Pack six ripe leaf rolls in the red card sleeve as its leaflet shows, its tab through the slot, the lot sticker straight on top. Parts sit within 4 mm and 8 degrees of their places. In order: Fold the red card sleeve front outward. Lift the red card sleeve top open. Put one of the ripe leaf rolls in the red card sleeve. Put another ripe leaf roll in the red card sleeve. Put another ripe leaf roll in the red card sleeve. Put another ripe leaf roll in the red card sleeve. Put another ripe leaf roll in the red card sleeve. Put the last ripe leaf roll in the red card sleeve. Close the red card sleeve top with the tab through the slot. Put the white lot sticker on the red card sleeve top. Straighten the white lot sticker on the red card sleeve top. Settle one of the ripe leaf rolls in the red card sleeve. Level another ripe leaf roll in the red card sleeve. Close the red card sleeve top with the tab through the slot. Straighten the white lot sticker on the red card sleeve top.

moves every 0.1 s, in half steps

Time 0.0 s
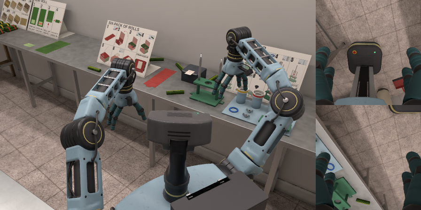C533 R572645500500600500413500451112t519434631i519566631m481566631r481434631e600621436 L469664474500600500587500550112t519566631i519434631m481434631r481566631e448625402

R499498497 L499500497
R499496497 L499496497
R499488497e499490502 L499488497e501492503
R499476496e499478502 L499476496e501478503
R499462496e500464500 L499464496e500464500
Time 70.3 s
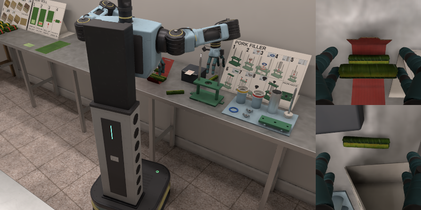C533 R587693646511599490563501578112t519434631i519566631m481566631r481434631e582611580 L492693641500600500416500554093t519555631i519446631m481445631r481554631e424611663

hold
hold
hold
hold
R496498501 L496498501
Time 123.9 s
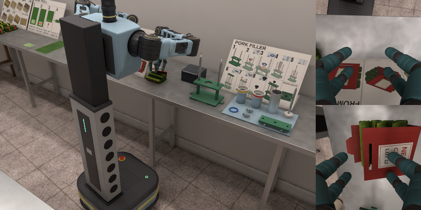C533 R496691642488597481553522582067t519458631i519541631m481542631r481459631e537632585 L449682668482594471416500554050t519533631i519467631m481467632r481533631e385613683

R470472496546500471500i500511500m500511500
R466478495551500467500m500503500
R464480494556500466500
R462480494556500464500
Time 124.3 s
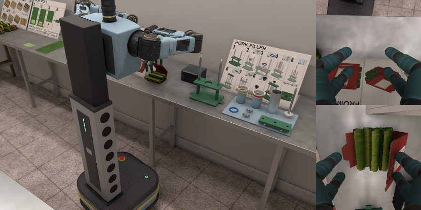C533 R492688642507599510554488583080t519452631i519548631m481549631r481452631e541627582 L449682668482594471416500554050t519533631i519467631m481467632r481533631e385613683

R461480495556500464500
R461480495556500464500
R461482497556498464500
R463482496556498466500
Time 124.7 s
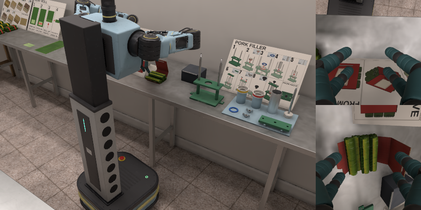C533 R486685643527588540548452574080t519452631i519548631m481549631r481452631e539624585 L449682668482594471416500554050t519533631i519467631m481467632r481533631e385613683

R473486497540498476500
Re482494517
hold
R499500497503500499500
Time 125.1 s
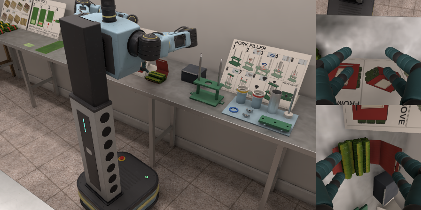C533 R484683643533579551543439566080t519452631i519548631m481549631r481452631e535624589 L449682668482594471416500554050t519533631i519467631m481467632r481533631e385613683

hold
hold
hold
R503506491490478492500t500489500i500511500m500511500r500489500
R505512485480456485500t500482500i500518500m500517500r500482500
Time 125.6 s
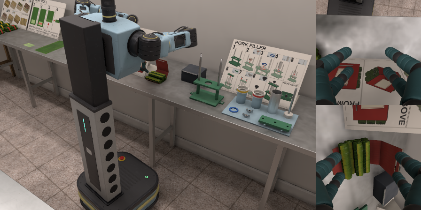C533 R483684643533579552541439568085t519449631i519550631m481551631r481450631e535623589 L449682668482594471416500554050t519533631i519467631m481467632r481533631e385613683

R506518481473438480500
R507520479470432477500e520460486
R506520481468430476500
R506522481468430476500
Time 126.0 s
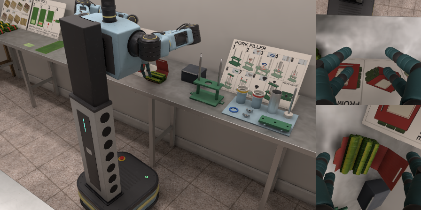C533 R484687640525584549505448585112t519434631i519566631m481565631r481434631e538618586 L449682668482594471416500554050t519533631i519467631m481467632r481533631e385613683

R505520480468430476500
R505522480468430476500
R505520480468430476500
R506522481468430476500e495468503
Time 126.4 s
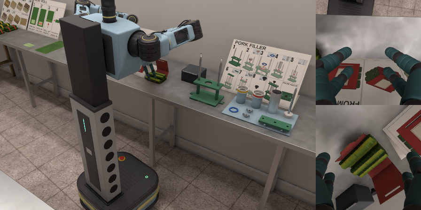C533 R485691637519589542464467587112t519434631i519566631m481566631r481434631e539613585 L449682668482594471416500554050t519533631i519467631m481467632r481533631e385613683

R505520480468430476500
R505520480468430476500
R505520480468430476500
R504520482469434479500
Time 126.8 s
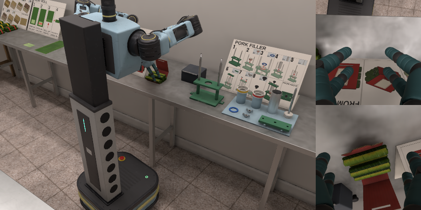C533 R486695634516593532429488570112t519434631i519566631m481566631r481434631e538608586 L449682668482594471416500554050t519533631i519467631m481467632r481533631e385613683

R504514487478452484500
hold
hold
hold
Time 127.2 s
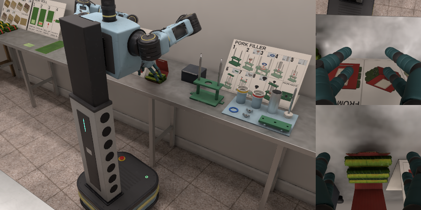C533 R486696633516595526416500554112t519434631i519566631m481566631r481434631e536607587 L449682668482594471416500554050t519533631i519467631m481467632r481533631e385613683

hold
hold
R502526501506500496500
R504552506511500493500
R508568509511500493500
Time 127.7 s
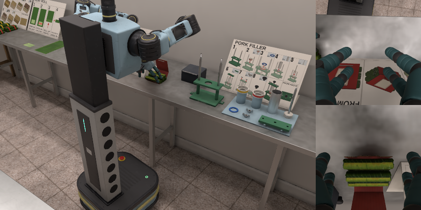C533 R487701634519594529416500554112t519434631i519566631m481566631r481434631e535609589 L449682668482594471416500554050t519533631i519467631m481467632r481533631e385613683

R509562510
R508544507
R503526503503500499500
hold
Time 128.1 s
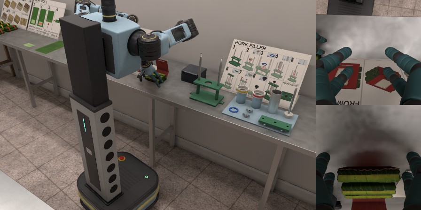C533 R488708635520593531416500554112t519434631i519566631m481566631r481434631e534615590 L449682668482594471416500554050t519533631i519467631m481467632r481533631e385613683

R499504497
hold
Rt500506500i500493500m500493500r500506500
Rt500508502i500493502m500494502r500507502
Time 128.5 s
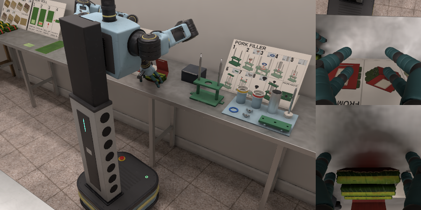C533 R488709635520593531416500554109t519438631i519563631m481562631r481437631e534615590 L449682668482594471416500554050t519533631i519467631m481467632r481533631e385613683

Rt500513504i500480505m500479505r500520505
Rt500504500i500496500m500496500r500504500
Rt500500498m500503499r500496499
Ri500504497
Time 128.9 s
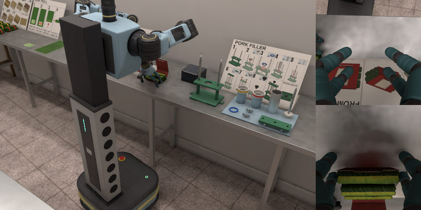C533 R488709635520593531416500554096t519443632i519556632m481560632r481439632e534615590 L449682668482594471416500554050t519533631i519467631m481467632r481533631e385613683

Rt500501499i500500498r500497499
Rt500508502i500488502m500485503r500515503
Rt500521502i500468501m500464502r500536503
Rt500499500i500500499m500501500r500500499
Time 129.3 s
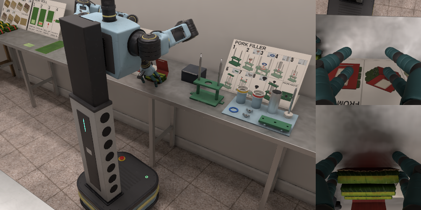C533 R487709635520593531416500554068t519456633i519540633m481556633r481442633e534615590 L449682668482594471416500554050t519533631i519467631m481467632r481533631e385613683

Rt500505500i500489500m500484503r500516503
Rt500490498i500518497m500498498r500503498
Ri500513498r500504498
Ri500514498m500497498
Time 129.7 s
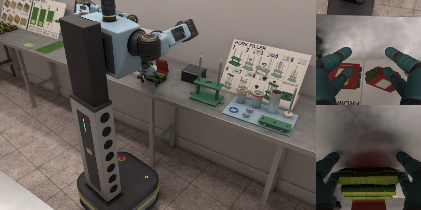C533 R488709635520593531416500554089t519447632i519552632m481557631r481444631e534615590 L449682668482594471416500554050t519533631i519467631m481467632r481533631e385613683

Ri500505499m500497499r500504499
Ri500501500m500496500
Rt500499500m500496500r500504500
Rr500504501
hold
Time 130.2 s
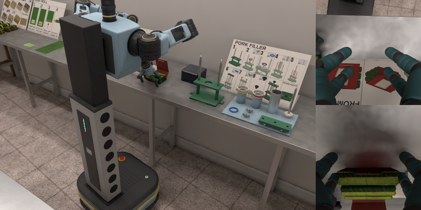C533 R488709635520593531416500554093t519445631i519555631m481556630r481444630e534615590 L449682668482594471416500554050t519533631i519467631m481467632r481533631e385613683

R499484496m500496501r500505501e497484501 L518502489511500493500t500512500i500488501m500488500r500512500
R498460493m500495501r500505501 L553510474529500482500t500524500i500476501m500476500r500524500
R513440481497496503500r500505502 L586518459548500472500t500530500i500469500m500469500r500531500
R540434463489490507500m500495502 L604522449559500463500m500477499
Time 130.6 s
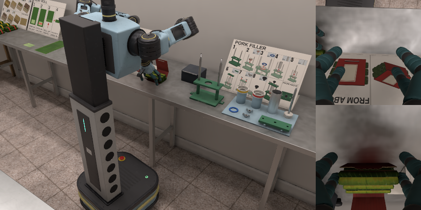C533 R488704634520593531416500554093t519445631i519555631m481555630r481445630e535611589 L456684666488598483416499554093t519556632i519447632m481447633r481553632e389612684

R574440443480480510500 L612522445562502460500
R600454428473474512500 L615522442563502458500t500503499
R615464421470470513500r500505501 L617524442562502455500
R621470416468468514500m500495501 L617524442562502455500
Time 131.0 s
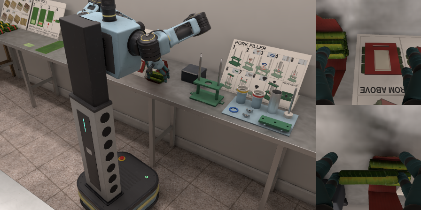C533 R501696624511597521410501543093t519445631i519555631m481555631r481445631e547602573 L474688659509598518416497554112t519566631i519434631m481434631r481566631e407612686

R622470415466468514500 L615526442562502455500e669526468
R622470415464468513500m500495501e545498365 L615526442562502455500e674534447
R600476428469474511500e532510393 L595520450551502460500
R563484452478482507500 L562510466534502474500
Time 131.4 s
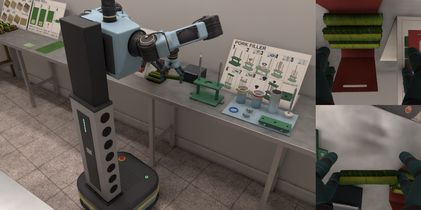C533 R521691611501600504403500526093t519445631i519555631m481555631r481445631e555600551 L493692651529582549416498554112t519566631i519434631m481434631r481566631e433617679

Rm500495501
L506500496
L497500501501500496500
hold
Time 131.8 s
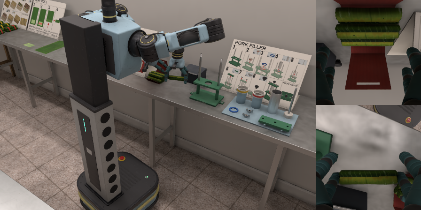C533 R524691608499600500403500522093t519445631i519555631m481554631r481445631e556600548 L497693649534577554416499554112t519566631i519434631m481434631r481566631e439619676

hold
L506516508
Rm500496501 L511532516
L516546527
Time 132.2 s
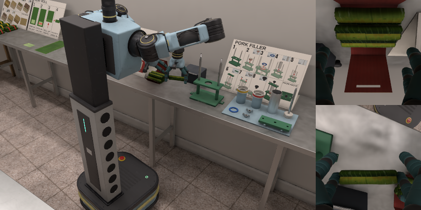C533 R524691607500600499403500522093t519445631i519555631m481554631r481445631e556600548 L498695650535577554416500554112t519566631i519434631m481434631r481566631e439620676

L516548527
L512538521
L507522511
L501508504498502499500
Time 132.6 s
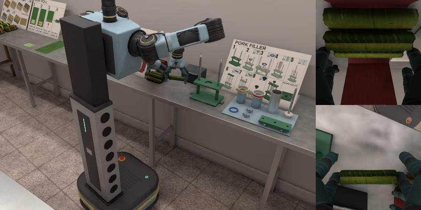C533 R524691608500600499403500522093t519445631i519555631m481554631r481446631e556600548 L500701654535576554416500554112t519566631i519434631m481434631r481566631e439623676

L499502502
Rm500497500
Lt500494500i500506500m500506500r500494500
Lt500492502i500507502m500507502r500493502
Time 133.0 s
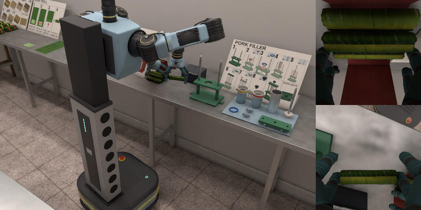C533 R524691608500600499403500522093t519445631i519555631m481554631r481446631e556600548 L500702654535577554416500555112t519564631i519435631m481436631r481565631e438623676

Lt500487504i500520505m500520505r500480505
Lt500496499i500504499m500503499r500497499
Lt500503499i500496499
Rm500497501 Lt500504499m500495497r500505497
